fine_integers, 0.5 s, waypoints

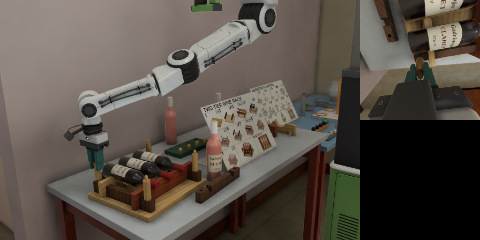R 613 565 125, 0 -2 -100, -100 -9 0, 21. Base. Camera -404 1245 619, 65 -71 -27, -74 -67 -3
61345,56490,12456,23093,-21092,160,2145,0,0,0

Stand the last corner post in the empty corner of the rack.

61348,56503,9994,23115,-21122,198,46,-3,2,-1
